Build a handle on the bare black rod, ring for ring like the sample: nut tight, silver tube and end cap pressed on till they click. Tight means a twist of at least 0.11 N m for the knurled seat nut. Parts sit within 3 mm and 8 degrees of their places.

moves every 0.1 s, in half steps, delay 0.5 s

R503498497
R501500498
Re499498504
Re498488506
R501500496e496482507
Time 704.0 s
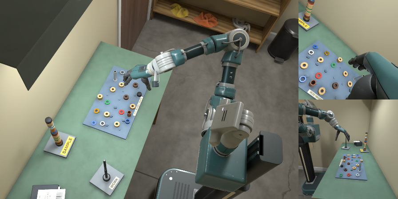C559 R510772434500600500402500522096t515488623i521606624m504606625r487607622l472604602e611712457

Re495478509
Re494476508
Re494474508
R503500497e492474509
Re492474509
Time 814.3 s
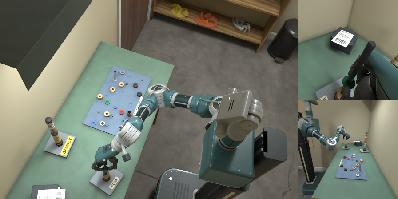C559 R478797340504593463401500489013t517528606i518566608m506545563r490543556l478542551e537785428

Rt499502499m500500501
Rt500503499i501494497m500500499r499500499l500500499
Rt500504499i502493497m500501498r499501498
R500500497t500505498i502492496
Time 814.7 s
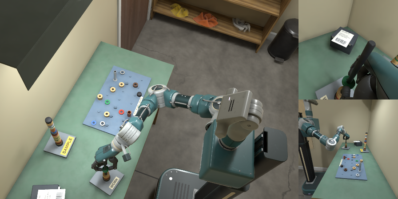C559 R478797340504593463401500488014t517527606i518566608m506545564r490543557l478541552e537785428

R499498494m500500498l500501499
Rm500500499
R501498493
R502498494
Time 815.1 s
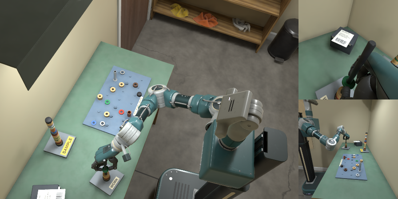C559 R478797340504593463401500488013t517527606i518566608m506544565r490542558l479541552e537785428

R504498495
R503498497
R501498498
R500502497
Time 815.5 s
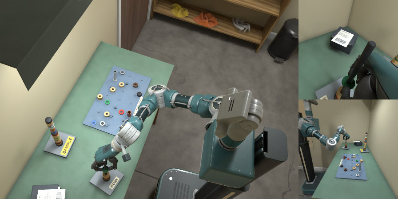C559 R478797340504593463401500489013t517527607i518566608m506545563r490543556l478542551e537785428

R501504496t500503499i500494498r500500499
R501504496t500502499i500495498r501500500
R501504496t500503499
Ri501493497
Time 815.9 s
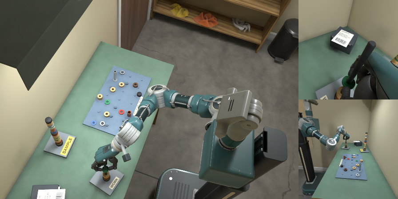C559 R478797340504593463401500489013t517527607i518566608m506545563r490543556l478542551e537785428

Rt500504499r499500500
Rt500505499i502492497
R500500497
R500498497
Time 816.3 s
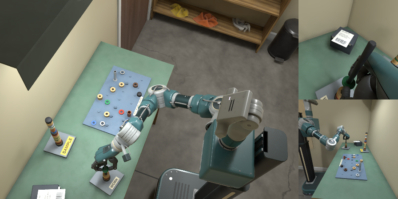C559 R478797340504593463401500489013t517527606i517566608m506545563r490543556l478542551e537785428

R501498496t500505498
R504498495
R505498497
hold
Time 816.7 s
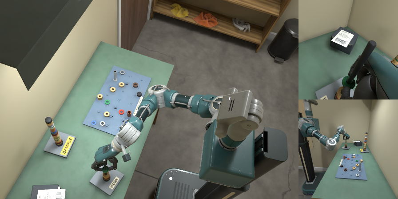C559 R478797340504593463401500489013t517527607i518565608m506545563r490543556l478542551e537785428

R503500500
hold
R501502498t500504499i500493496r500500499
R503506497
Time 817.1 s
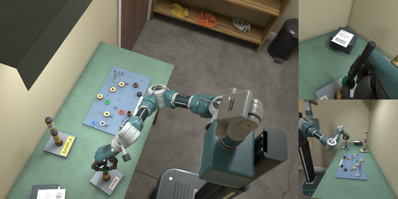C559 R478797340504593463401500489013t517527607i518565608m506545563r490543556l478542551e537785428

hold
hold
hold
R503516497
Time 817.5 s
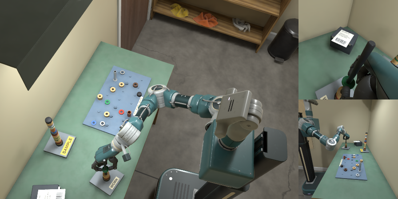C559 R478797340504593463401500489013t518527607i518566609m506545563r490543556l478542551e537785428

R501528498
R501548498
R501568498
R501580498t499507497i501493501e522526505
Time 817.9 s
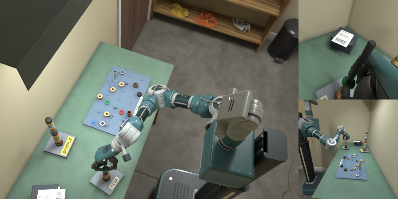C559 R478797340504593463401499489013t518527607i517566608m506545563r490543556l478542551e537785428

R501550496t500504498i500497500
R505538494t500504499i500497501m500500501
R503520497t500497502i499505503m500499503r500499502l501499502
Rt500497502m500499508r500498507l501498506
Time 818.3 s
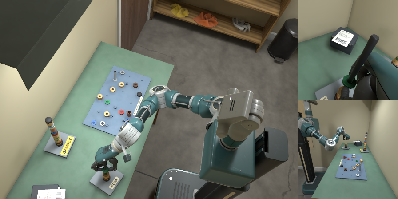C559 R478802340504593463401499489011t518528607i518563605m506545563r490543556l478542551e538786428

Rt500497502m500499508r500498507
Rt500500501m500500506
Rm500500505r500500502l500500502
Rt500501500m500500502r500500502l500500502
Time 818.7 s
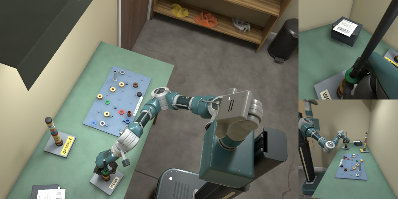C559 R478813339504593463401500489003t517533605i519558606m506545563r490543556l478542551e542791429

Rt500500499m500500502r500500502
Rr500500502
Rt500495500i500504500l500499501
Rt499491501i499509500
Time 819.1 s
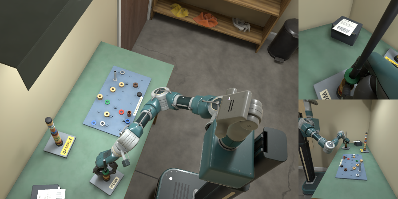C559 R478813340504593463401500489009t517530607i518564608m506544572r490540563l479540557e542791429

hold
Rt499495500l501500500
hold
hold
hold
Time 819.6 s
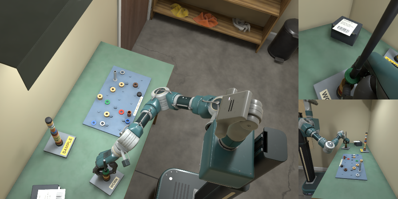C559 R478813340504593463401500489010t517530606i518565608m506544574r490540565l478540559e542791429

hold
R502500504
R499500510
R500500516
R499498517
R498492524
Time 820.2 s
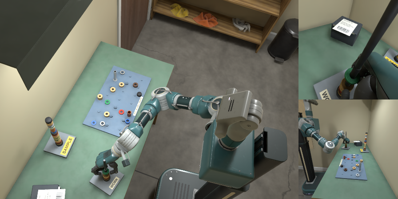C559 R478813340504593463401500489022t516521607i517573608m506544574r490541566l479539559e542791429

R496484530
R497482531
R498484524
R498492514
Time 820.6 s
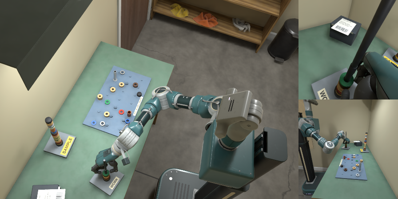C559 R477813342504593463401500489022t516521607i517573608m506544574r490541566l479539559e543791430

R499496504
hold
hold
R504502514500506500500t500498500i500502500
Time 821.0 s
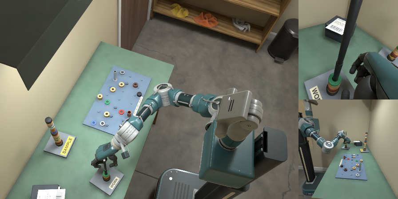C559 R477811348504593463401500489022t516521607i517573608m506544574r490541566l479539559e545789435

R506502534500512500500
R510504563500522500500
R512504586500528500500
R512506601500534500500e562492557
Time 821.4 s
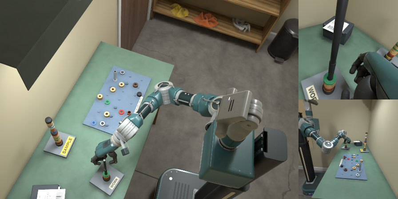C559 R476809350504593463401500489022t516521607i517573608m506544574r490541566l479539559e546788436

R512506607499536502500e565488557
R511506608499538502500e566486552
R514506608500538500500
R514506608500538500500
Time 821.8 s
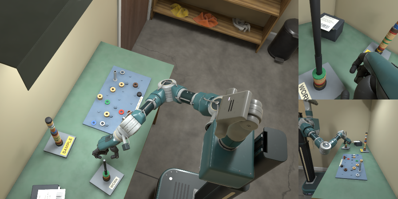C559 R478810360500593462400500500025t517520607i517575608m506544574r490541566l479539559e550789440

R513506610500536500500
R511506608500536500500
R511506608500538500500
R514506608500538500500e552468531
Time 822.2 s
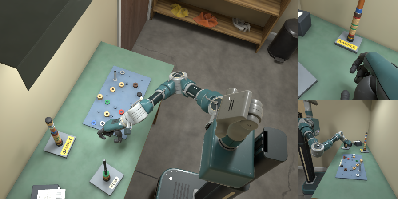C559 R480811383489592463404499526025t517520607i517575608m506544574r490541566l479539559e564787452

R514506608500538500500e549466528
R513506610500538500500e545468522
R511506608500538500500e540472518
R511506608500538500500
